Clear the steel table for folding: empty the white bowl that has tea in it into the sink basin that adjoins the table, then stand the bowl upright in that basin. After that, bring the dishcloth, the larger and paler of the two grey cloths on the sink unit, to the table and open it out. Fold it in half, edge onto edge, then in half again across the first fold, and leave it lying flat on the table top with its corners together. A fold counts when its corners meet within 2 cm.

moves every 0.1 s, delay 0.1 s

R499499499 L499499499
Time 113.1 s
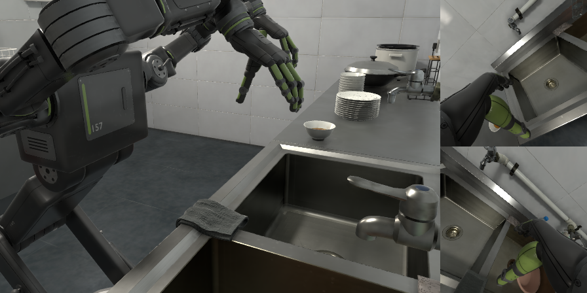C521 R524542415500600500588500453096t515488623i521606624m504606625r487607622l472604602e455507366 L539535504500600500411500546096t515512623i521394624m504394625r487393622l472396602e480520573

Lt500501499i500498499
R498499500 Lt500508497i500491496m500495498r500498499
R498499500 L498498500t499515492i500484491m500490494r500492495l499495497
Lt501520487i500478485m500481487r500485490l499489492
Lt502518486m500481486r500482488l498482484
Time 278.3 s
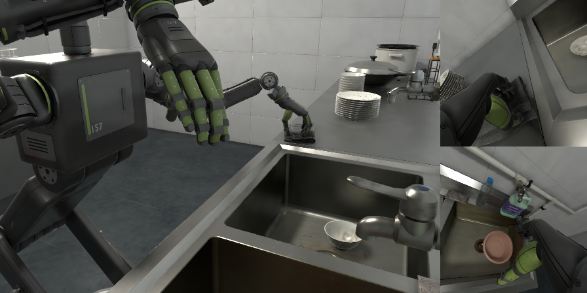C521 R490536360500600500560500420096t515488623i521606624m504606625r487607622l472604602e415509337 L573606557503600500402503520040t515481624i520426625m504426625r487428621l472426609e478586563

hold
Lt500499500
hold
hold
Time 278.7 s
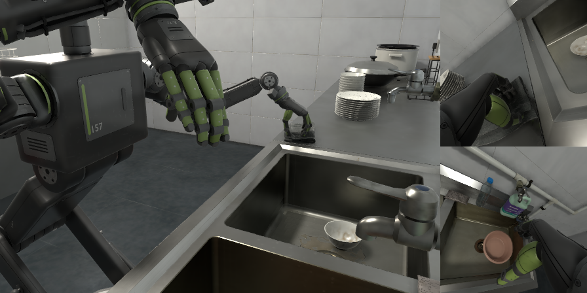C521 R490536360500600500560500420096t515488623i521606624m504606625r487607622l472604602e415509337 L573606557503600500402503520036t515479624i521428625m504428626r487427621l472425609e478586563

hold
hold
hold
hold
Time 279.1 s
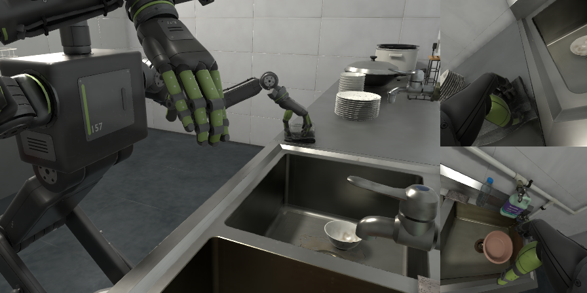C521 R490536360500600500560500420096t515488623i521606624m504606625r487607622l472604602e415509337 L573606557503600500402503520036t515479624i521428625m504428626r487427621l472425609e478586563

hold
hold
L499490499t500497499m500501499r500506500l500506500
L499481500t500492499i500503500m500503499
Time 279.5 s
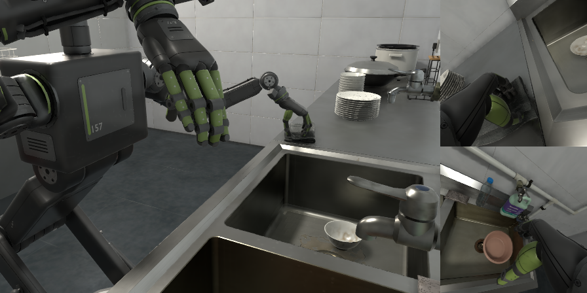C521 R490536360500600500560500420096t515488623i521606624m504606625r487607622l472604602e415509337 L573606557503600500402503520036t515479624i521428625m504428626r487427621l472425609e478586563

L502475502t501488498i500505499m500504499
L507473505t501489498i500506499
L519471510500502501500t500505501i500499501m500498501r500495500l500495500
L528470514500503502500l500495500
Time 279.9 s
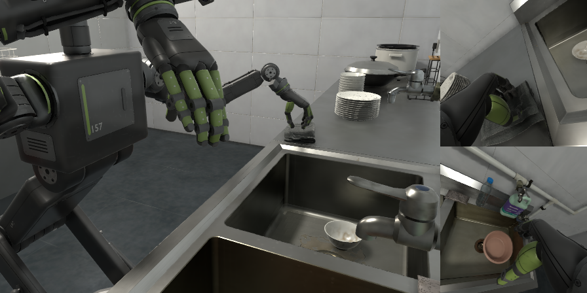C521 R490536360500600500560500420096t515488623i521606624m504606625r487607622l472604602e415509337 L574597558503600500402503520022t516468623i521432624m504431625r487433621l472431609e481581565

L527473515500502501500t499510502i500496501
L522479512501502500500
L520482509501502500500
L517482510e519475494
